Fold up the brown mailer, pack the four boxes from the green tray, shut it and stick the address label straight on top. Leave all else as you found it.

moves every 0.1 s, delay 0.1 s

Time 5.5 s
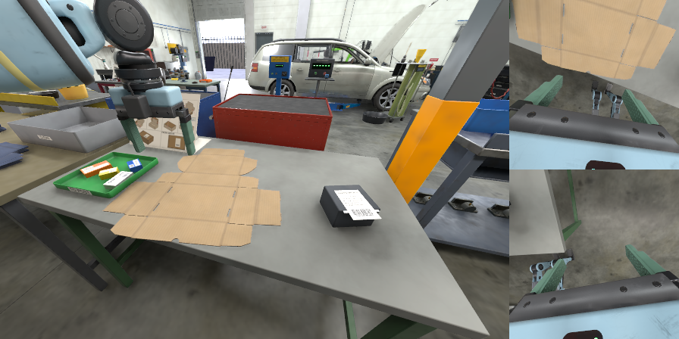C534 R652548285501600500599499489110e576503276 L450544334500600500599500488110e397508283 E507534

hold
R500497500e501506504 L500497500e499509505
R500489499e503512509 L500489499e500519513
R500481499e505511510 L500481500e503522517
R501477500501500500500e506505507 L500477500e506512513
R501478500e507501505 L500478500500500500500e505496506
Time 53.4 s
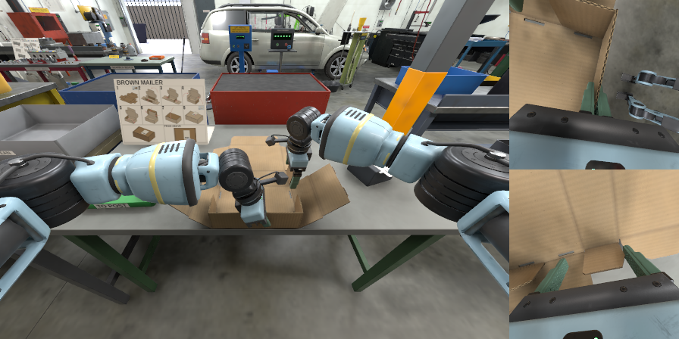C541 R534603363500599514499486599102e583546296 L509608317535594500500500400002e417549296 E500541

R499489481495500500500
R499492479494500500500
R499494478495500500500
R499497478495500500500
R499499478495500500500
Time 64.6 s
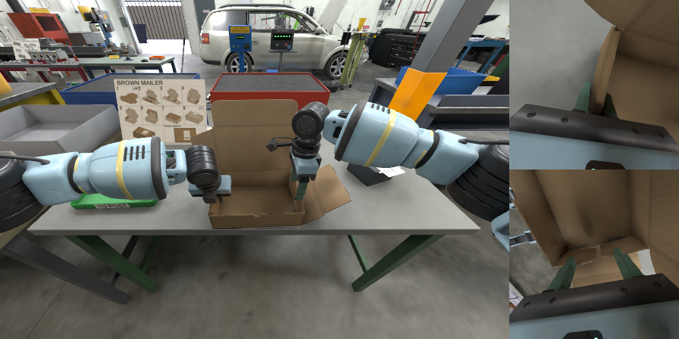C541 R533596339500600495499505600070e593543293 L469613342497595532600503502016e403545291 E500541

L497504503508500502500
R501501501499502500500 L497505503509500502500
R502482501500509500500 L498507502509501502500
R505460501502518502500 L498510502509501502500
R508449501503523503500e515475492 L498513500507500502500
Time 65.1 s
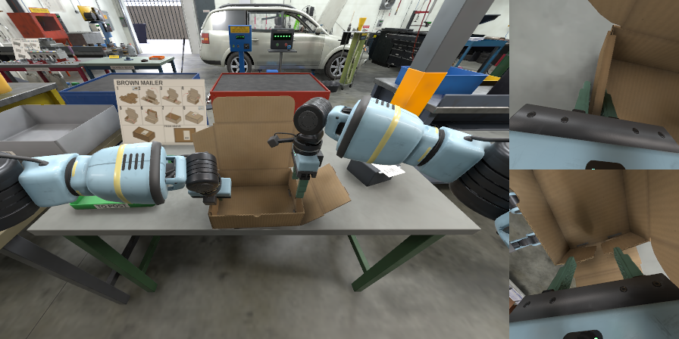C541 R533591339499600495508505600070e593542293 L468612343495590543600505502015e402544291 E500541

R513455501504525503500 L498517499
R521472503504526503500 L498519498
R527488504505527503500 L498520498
R532498505505528504500
R534501506505528504500 L498518498
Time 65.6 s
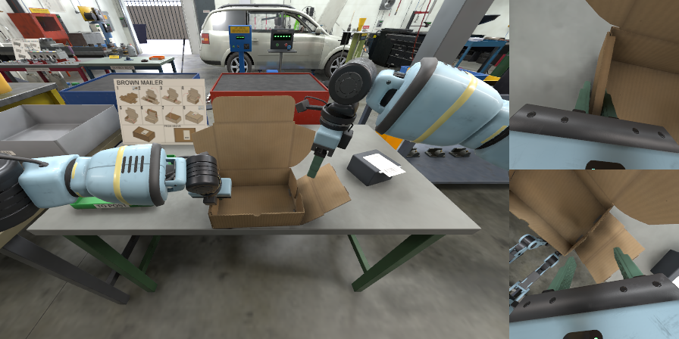C541 R544574339493600507553498585070e604533287 L468612344495590544600505502014e402545291 E500541

R534503505505528503500e529501480 L499513498503500500500
R533503505505528503500 L501508498502500498500
R533502505505528503500 L501505498500500498500
R534502504505527504500 L501503498499500497485e499500499
R535502504505528503500 L501502499500500498500e499498499
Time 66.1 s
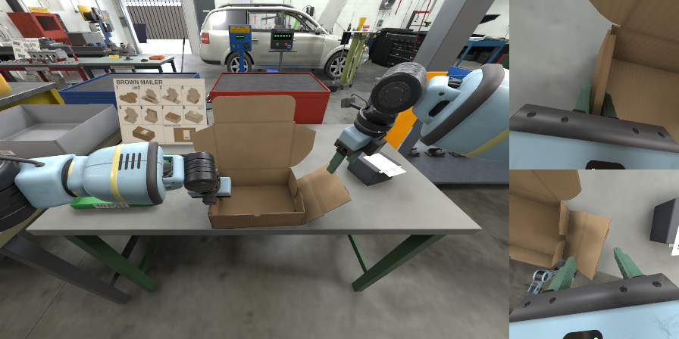C541 R562575341493598521589496546070e618534277 L469611342498591540600501502014e402545290 E500541

R533505504505528503500
R528517503505525503500
R523531503504521503500
R511544502502512501500
R500548501
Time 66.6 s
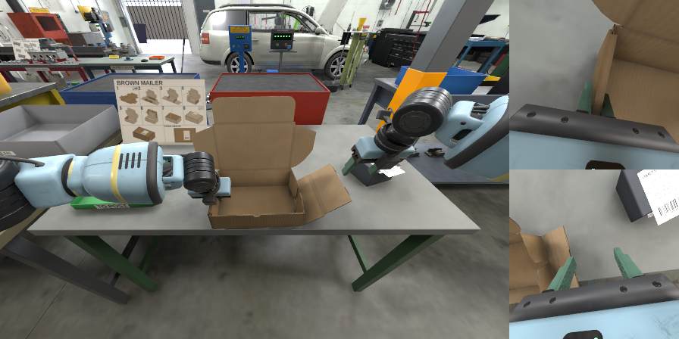C541 R577585343499595531600500503070e627539268 L469612343499592540600500502009e401545290 E500541

R496533500
R498512500
hold
L501502500
hold
L499499501505500501500
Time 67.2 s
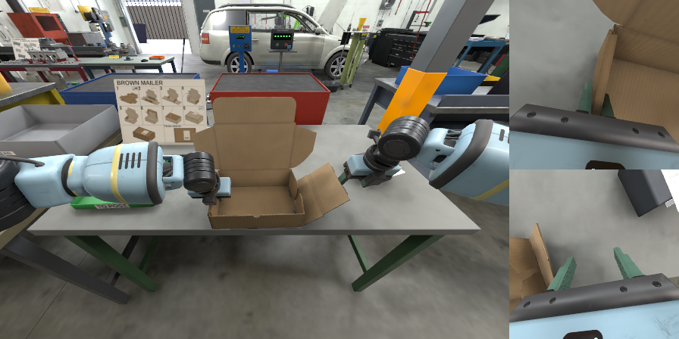C541 R577596343500595531600500502070e628545268 L469612342499592540600500502009e401545290 E500541

L497497502508500503510
L494499503507500504506
L494503502504500504500
L496506501502500503500
L498508500501500503500
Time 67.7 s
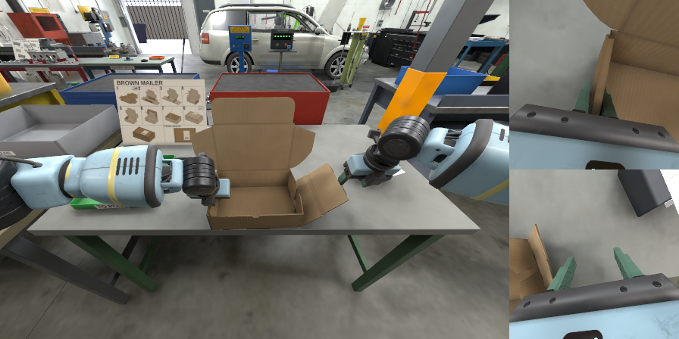C541 R577596343500595531600500502070e628544268 L467611343495588546600504502015e401544290 E500541

L498511500500500503500
L498514500
L498517500
L498520500
L498522500
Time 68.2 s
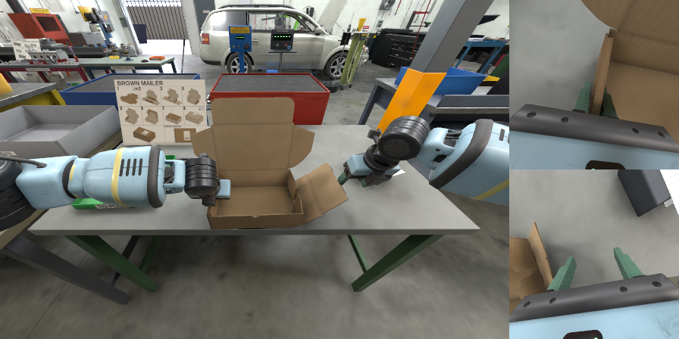C541 R577596343500595531600500502070e628545269 L467612344494588546600506501015e402545291 E500541

L498523500
hold
L498522501503500503500
hold
L498521502504499502500
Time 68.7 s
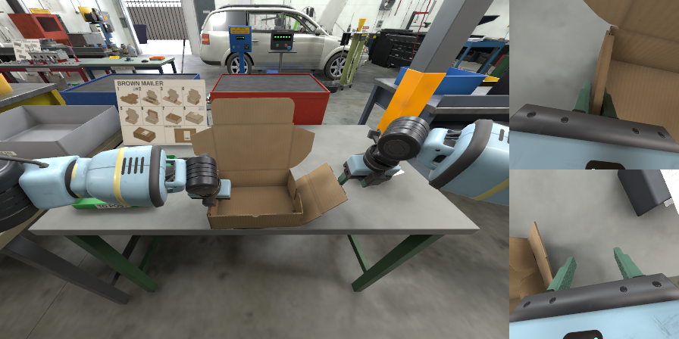C541 R577596344500595531600500502070e628545269 L468612343494590544600506501015e402545291 E500541

L501515501503499499500
L503508501502499497500
L504504501500499496500e498501499
L504502501499499496485e500500500
Re501496499 L502502501500499498500
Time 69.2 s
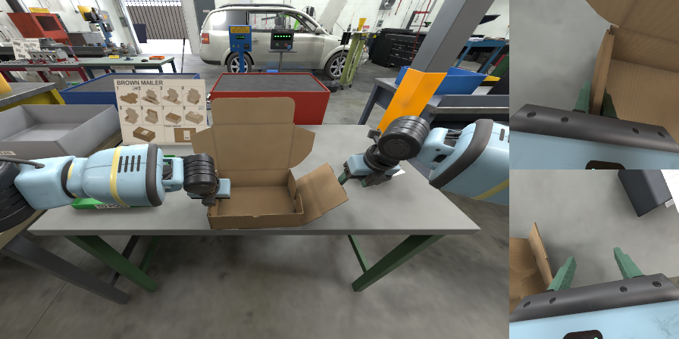C541 R577596343500595531600500502070e628544268 L469612342498591541600501501015e401545290 E500541

L501502501
hold
hold
hold
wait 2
R498504501
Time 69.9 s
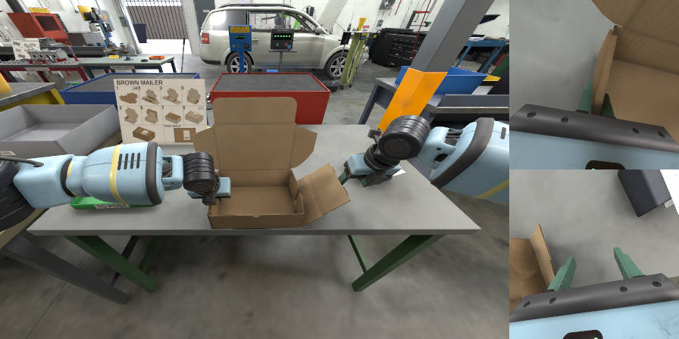C541 R577596343500595531600500502070e628543268 L469612342499592540600500502009e401545290 E500541

R495504501
R486491501
R475476500
R468471499
R467474499
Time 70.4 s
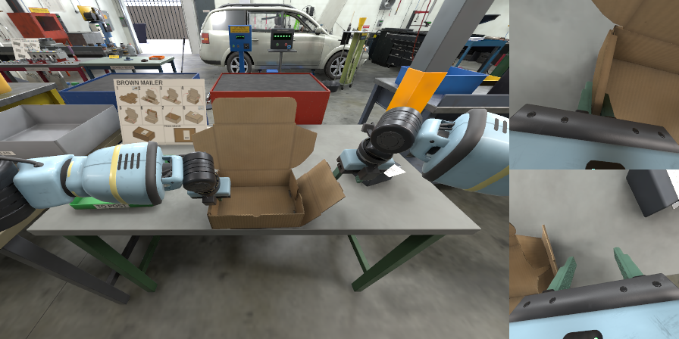C541 R569590344500595531600500502070e625542272 L469612342499592540600500502009e401545290 E500541

R465478499e481486517
R463482499
R462487499
R462492499
R465498500
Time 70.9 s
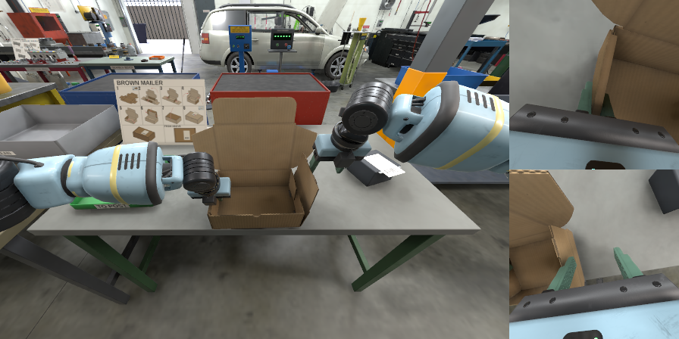C541 R549580343500595531600499502070e614536281 L469612342499592540600500502009e401545290 E500541

R468504500
R472511499500499501500
R474515499e483505510
R478520499e486506508
R481523500e487508507
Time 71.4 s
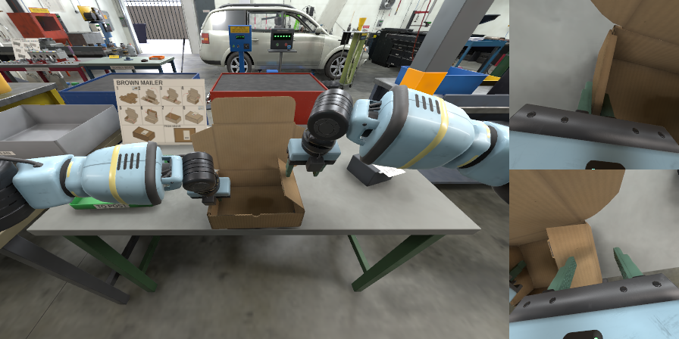C541 R534584342499595531600500503069e603537288 L469612342499591540600500502009e401545290 E500541

R487527500
R492529500500500500500
R496529500
R499527500500500498500
R502525500500500496500
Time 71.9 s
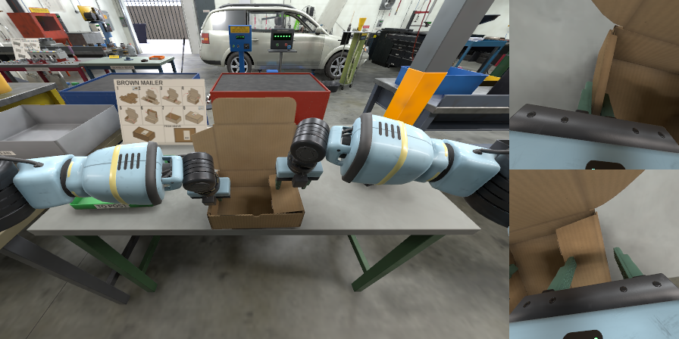C541 R529598342500595531600499503070e598543291 L469612342499592540600500502009e401545290 E500541

R502524500500500496493
R504522500500500495500
R506520500500500494485e495503502
R507516500500500493500
R507511501500500494500
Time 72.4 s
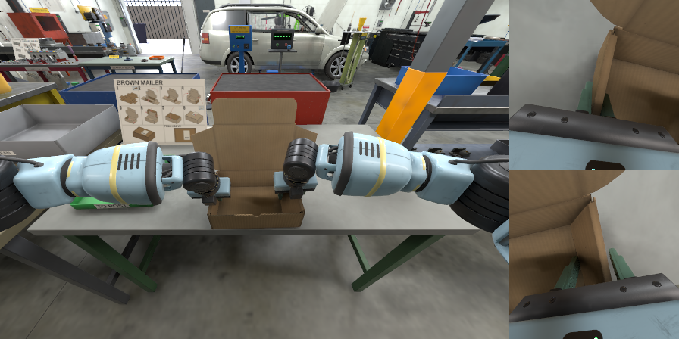C541 R531609342508595531600491502054e596548292 L469612342499592540600500502009e401545290 E500541

R505506501
R503503501500500499460
R502501500500500500460
R502500501500500501460
R501501500500500503500
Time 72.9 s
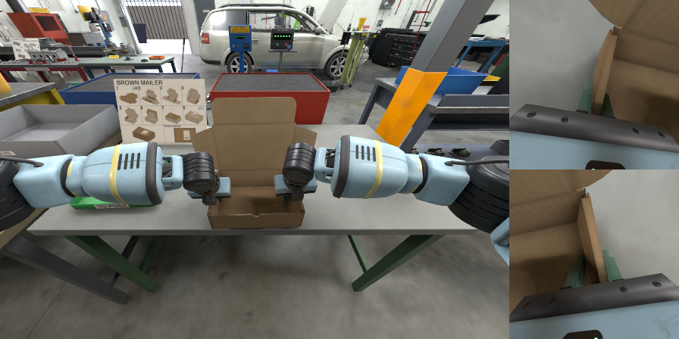C541 R533611343510594531599489503025e595548292 L469612343499591540600500502009e401545290 E500541

R498503500500500505500
R499503500500501505500
R500502500500501504500
R501501500500500503500
R501500501500500503500
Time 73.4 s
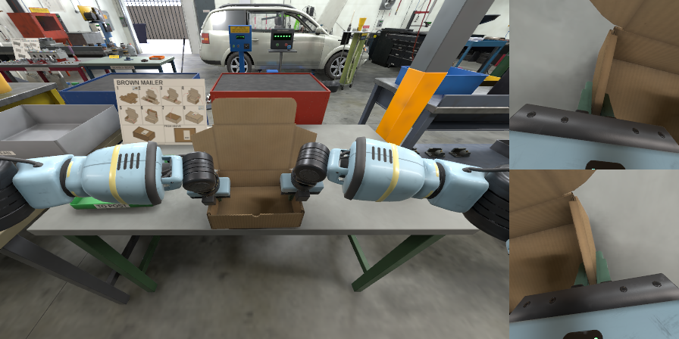C541 R533611342499595531600500503009e601550289 L469612342499591540600500502009e401545290 E500541

hold
hold
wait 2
R502504500500500500500
R504507501500500497510
R506508501503500495507
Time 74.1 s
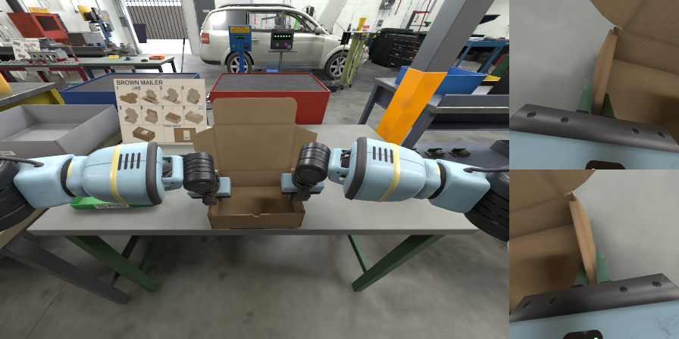C541 R534611343499595531600500503009e601550289 L469612342499591540600500502009e401545290 E500541

R506508502506500496500
R503503503508500498500
R503504504509500498500
R503505504509500498500
R503508503509500498500
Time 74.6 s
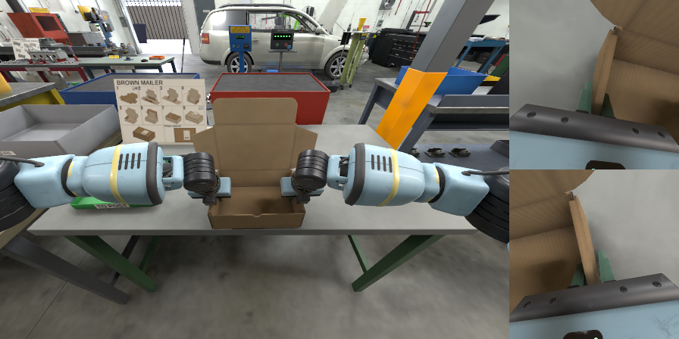C541 R535612344503592540600495503016e602551289 L469612343499591540600500502009e401545290 E500541

R503512501
R503515500e499504500
R503517499
R503518499
hold
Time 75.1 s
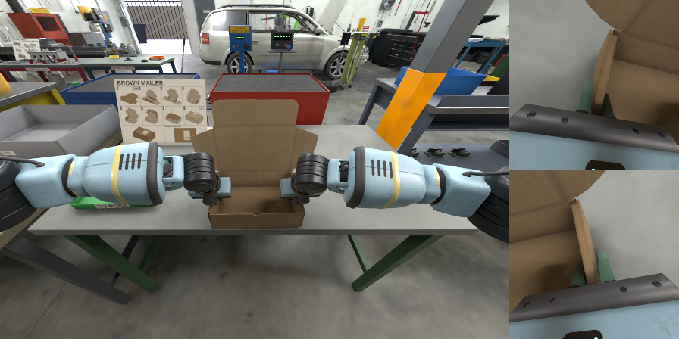C541 R535612345504589545600495503016e602550289 L469612343499591540600500502009e402545290 E500541

R503517499
R501512499502500500500
R499507499501500502500
R499504498499501503500
R499502498498501503500
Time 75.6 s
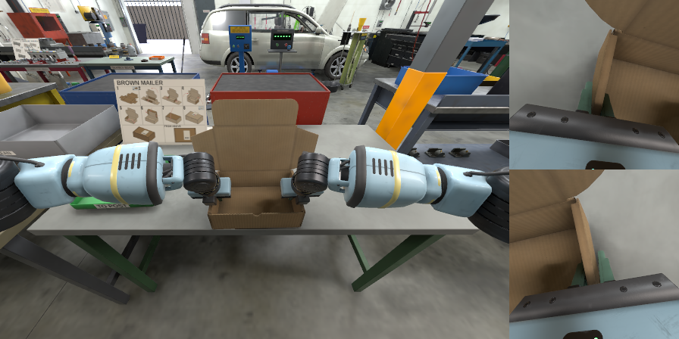C541 R534612344502590543600496503016e602551289 L469612342499591540600500502009e401545290 E500541

R499501499499500502484
hold
hold
hold
hold
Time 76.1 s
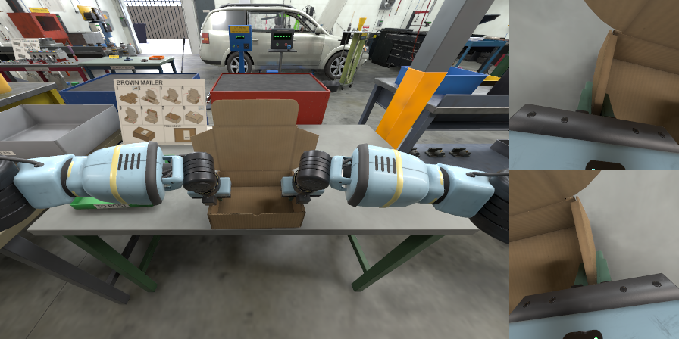C541 R534612343499592540600500503009e603551288 L469612342499591540600500502009e401545290 E500541

hold
R500501499 L500502499
R500501491 L500502490
R501501482 L500502482
R501501485 L500502485
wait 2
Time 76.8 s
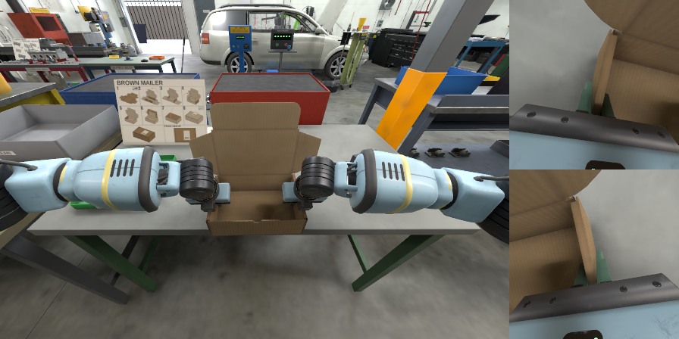C541 R534612338499592540600500503009e605551287 L469612337499591541600500502009e399545289 E500541

hold
B502502500
B508507500
B518513500
B527520500
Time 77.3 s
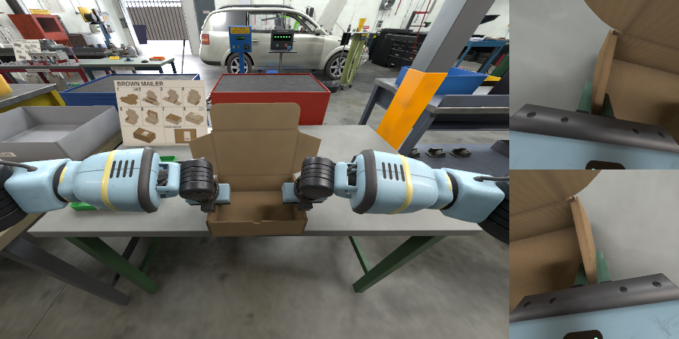C541 R534612338499591540600500503009e605551287 L469612337499591541600500502009e399545289 E500541

B534526501
B540531501
B543534501
B544534500
B544533500
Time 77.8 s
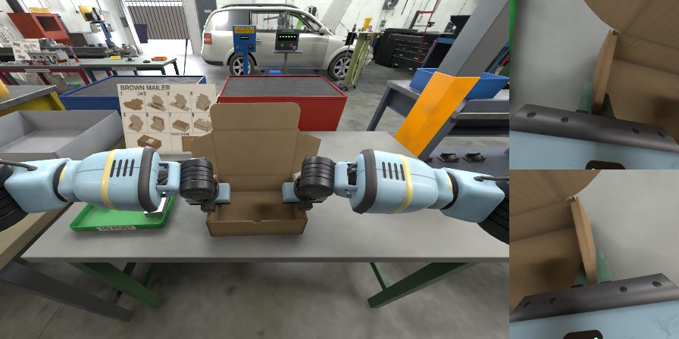C541 R534612338499592540600500503009e607551284 L469612337499591540600500502009e401545287 E500541

B540531500
B535527501
B528522501
B520516500
B511509500
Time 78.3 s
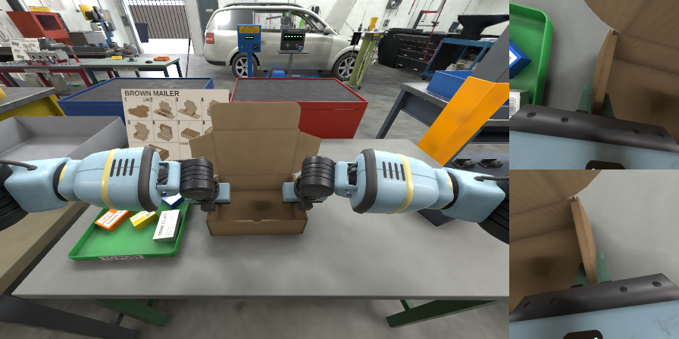C541 R534612338499592540600500503009e606551285 L470612337499591540600500502009e401545288 E500541

hold
hold
hold
L500502500
R500501501501500500500
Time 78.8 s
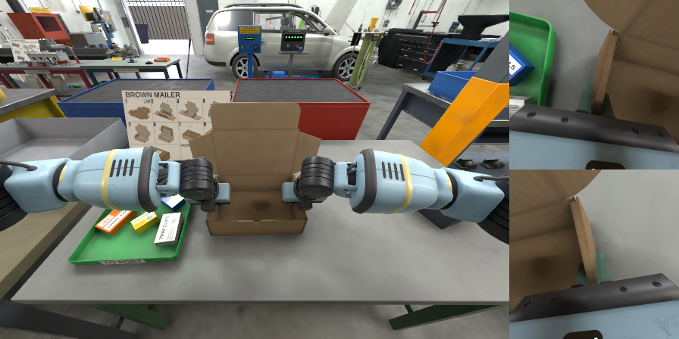C541 R534612338499592540600500503009e605551287 L469612337499591541600500502009e399545289 E500541

hold
hold
R500500500500500500500 L500500500500500500500
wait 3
R500500500500500500521 L500500500500500500521
hold
hold
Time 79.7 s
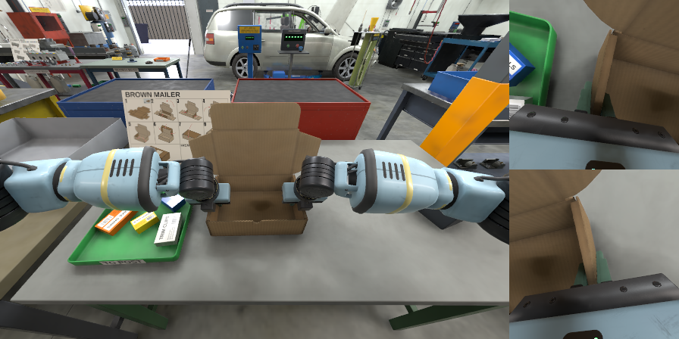C541 R534612338499592540600500503017e605551287 L469612337499591540600500502018e399545289 E500541

hold
R500493500 L500494501
R500472501 L500473501
R502452501500498500510 L497454499500500500540
R506444499500492501500e513472493 L488450493498500500540e487473492
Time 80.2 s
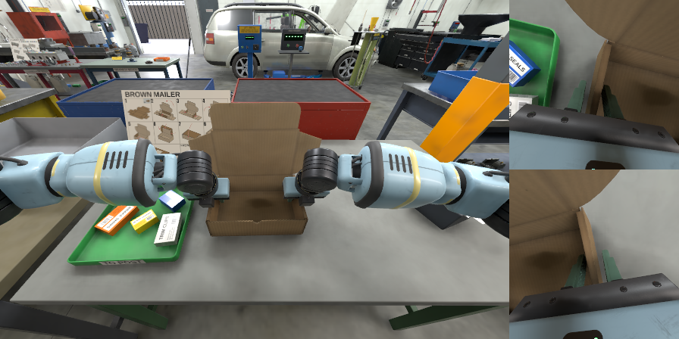C541 R534604338499592540600500503030e605549287 L469604337499591540600500502030e399543289 E500541

R511447497499485502500e521474487 L478457487495500500540e479474485
R516452497498478503500e527480481 L467467481492500500540
R520457497498473504500e528486478 L459476477490500500535
R522461497498472505500 L456481475489500500500
R522462497499472505500 L456482475489500500500
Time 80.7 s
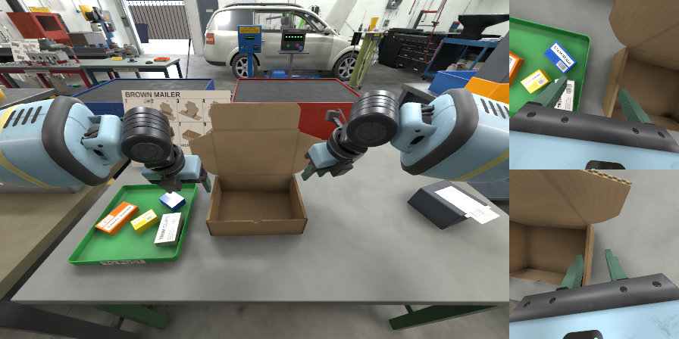C541 R542578337481592534592505538040e616538279 L453586328499596529600500502100e387532280 E500541

R521463497499471504500 L455483474489499500500
R519463498499471504500 L454483474490499500500
R515467503500472504500 L454483475490500500500
R510472509502472505500 L455483475489500500500
R502478516505472507500 L454482475489499500500
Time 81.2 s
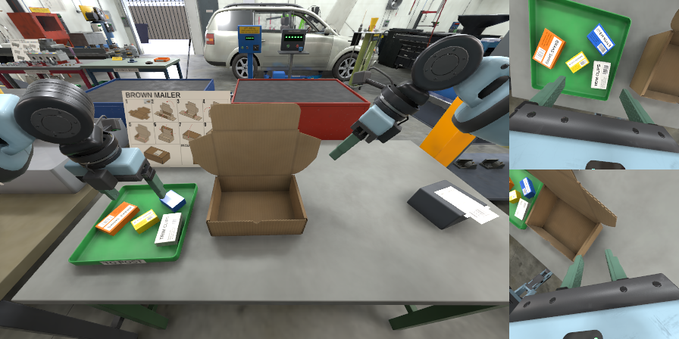C541 R552559337459590517560512579040e623535273 L429576314500599511600500502100e371531263 E500541

R496484522507473508500 L460484478491500500500
R491487527508474508500e477500520 L477492487494500500500
R489489529509475509500e473499522 Le499498497
R488491530509475509500e467499523
R490492528509478509500
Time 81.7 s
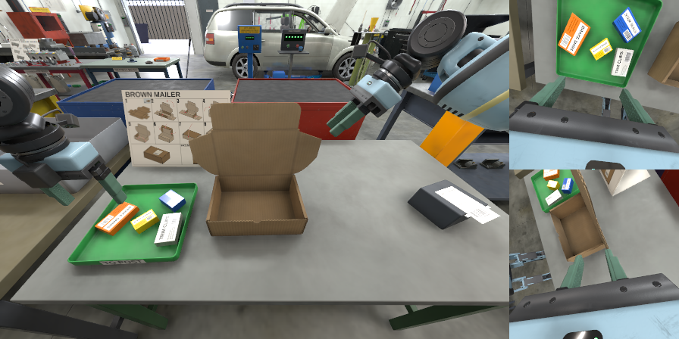C541 R549550349441580503514506599040e613535281 L417570307500600500600500502100e364531252 E500541

R493495516506487505500
hold
hold
hold
hold
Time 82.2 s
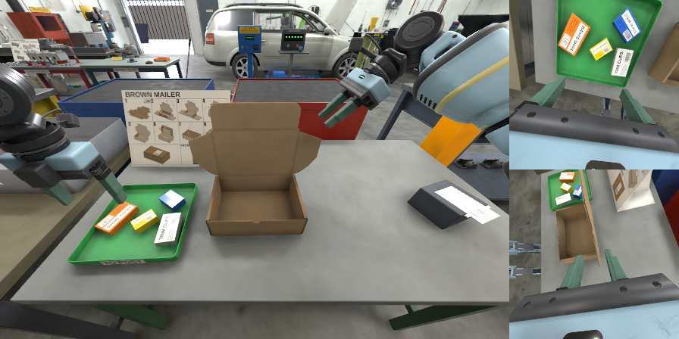C541 R546548355436577498497500600040e603534288 L417570307500600500600500503100e364531253 E500541

L500502501500498500496
R500500501 L501510506502490501500
L502519512504480502496
L502524515505476503500
L502525514505475503496
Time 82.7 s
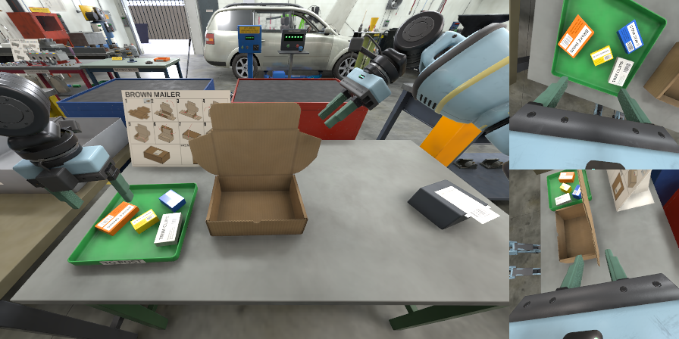C541 R546548355436577499498500600040e603534288 L417576310498600503597501522092e365532254 E500541

L503525514506475502500e504504508
L503525514506475502496e505503509
L502525514505475502500e506504511
L502527514505476502496
L502531510504483502500
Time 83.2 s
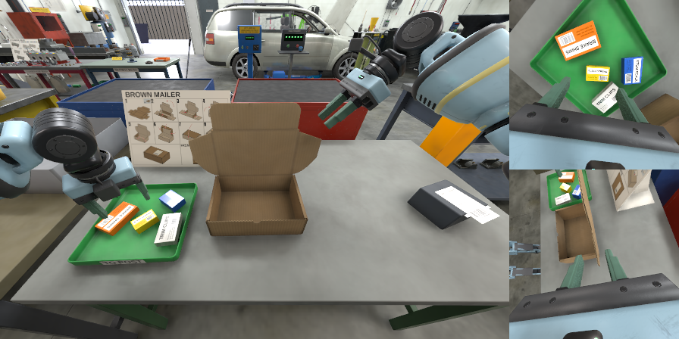C541 R546548355436577499498500600040e603535288 L418590318490599510577501564080e367535259 E500541

L501533505502490501496
L500522502
L500508501501499500497
L500500500
hold
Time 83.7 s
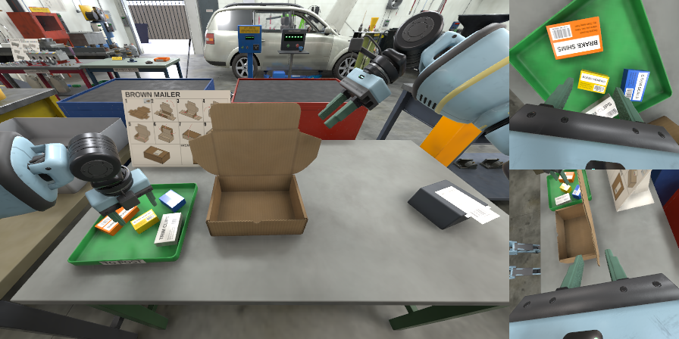C541 R546548355436577499498500600040e604534288 L419601320487598512567500574073e369539262 E500541

hold
hold
L500510500
L500519500
L499524500
L500522501500500500496e502505503
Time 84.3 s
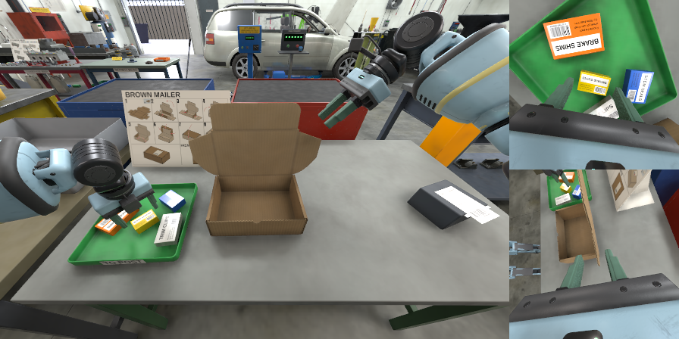C541 R546548355436577499498500600040e603534288 L419605320487598512568500574073e369541263 E500541

L500518501e502503503
L500512500500500500496
L500507500
L500502500500500500496
hold
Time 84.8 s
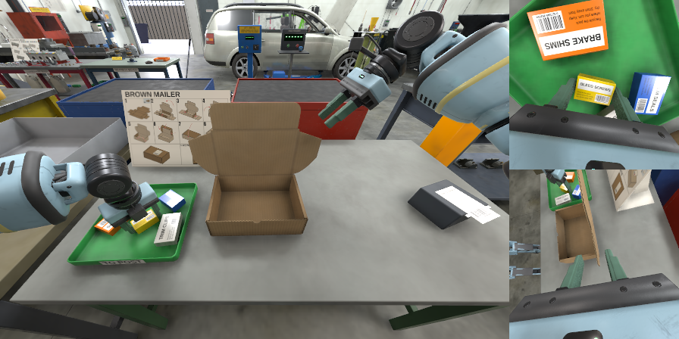C541 R546548355436577499498500600040e603534288 L419613320487598512567500574066e370543263 E500541

L500500500500500500496
L500500500
L500497500
L503483500500502500496
L508469501500504500500
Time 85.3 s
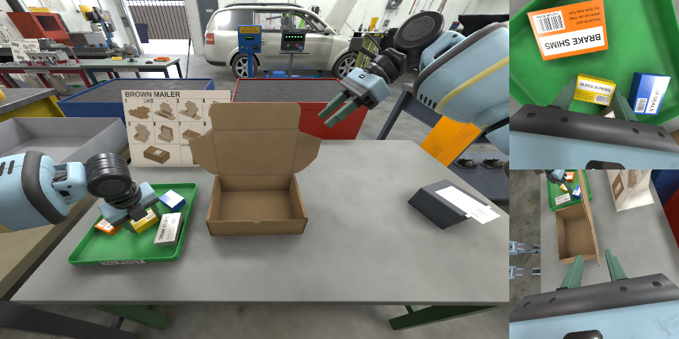C541 R546548355436577499498500600040e604534288 L419612320487598511568500574060e370543263 E500541

L524464503500512500500
L541468505500519500500e516485520
L550471507500523500500e523483526
L551473507500524500500e528485528
L552476506500523500500e529487527
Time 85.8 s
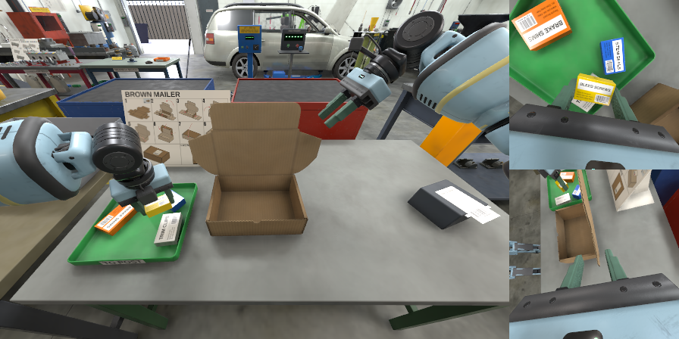C541 R546548355436577499498500600040e603534288 L437594322491598515586500550060e376536271 E500541

L553481505500520500500e533490527
L555486506500516499500e536492527
L557493506500512499500e541495527
L557498505500509500500e545497526
L558502504500507500500e548499524
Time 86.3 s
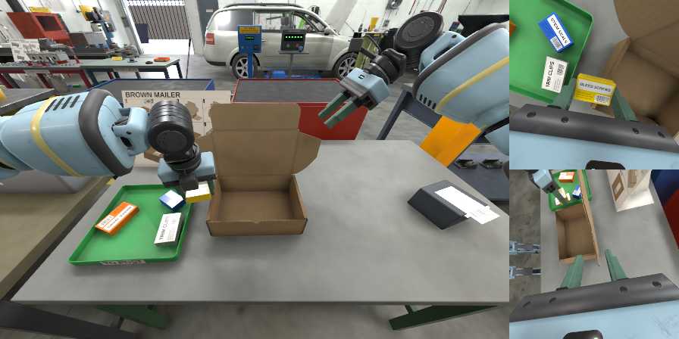C541 R546548355436577499498500600040e604534288 L466587326496599517598500521060e395531285 E500541

L558502504500506499500e549500520
L558503504500506499500e551500517
L557503505501507500500
L558503505501507500500
L557502504500506500500
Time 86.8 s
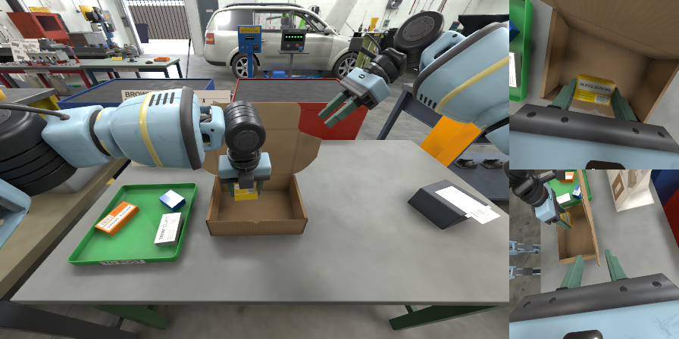C541 R546548355436577499498500600040e603534288 L497588328498599517600501509060e422530296 E500541

L554502504500506499500
L534501502
Le509496499
L499499501
hold
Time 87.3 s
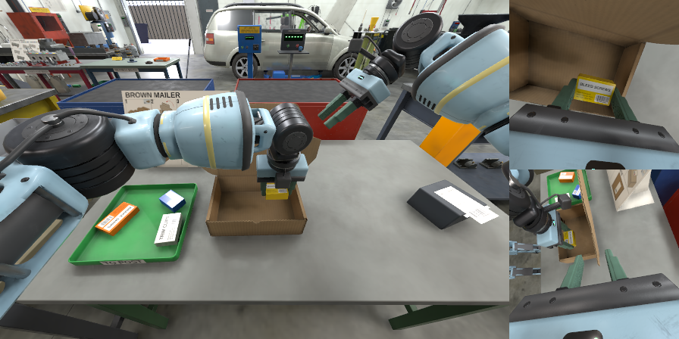C541 R546549356436577499498500600040e603535288 L515590330500599517600500503060e442533298 E500541

L500504500
L501516501
L500532501
L500540501
L501538501
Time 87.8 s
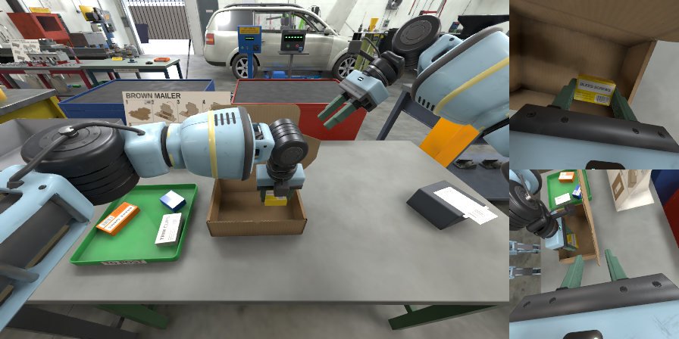C541 R546549356436577499498500600040e604535288 L515599330500599517600500503060e442537298 E500541

L501531500e503513500
L500523500
L500517500
L500515500
L500508501
